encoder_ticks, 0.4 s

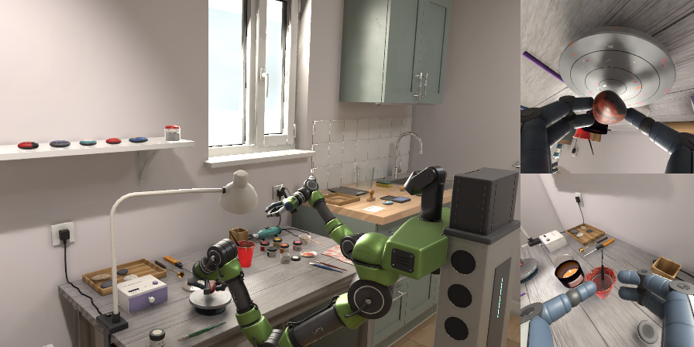R joints 5 73 57 79 -109 55, 814 -83 977, 58 68 -46, 76 -65 0, 26, tips 0 -22 130, 12 21 131, -12 21 131. L joints 25 43 112 15 -107 -134, 638 359 825, 38 -49 -78, 71 70 -9, 35, tips 0 30 130, 12 -23 130, -12 -23 130. Torso joints 224. Camera -515 1235 1490, 71 -68 -17, -69 -72 2
2108,2876,2697,2945,811,2671,26,0,-22,130,12,21,131,-12,21,131,2335,2533,3322,2221,833,526,35,0,30,130,12,-23,130,-12,-23,130,224

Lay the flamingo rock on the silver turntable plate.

2108,2876,2697,2945,811,2671,26,0,-22,129,12,21,131,-12,21,131,2333,2505,3328,2214,854,524,20,0,21,127,12,-19,129,-12,-15,127,224
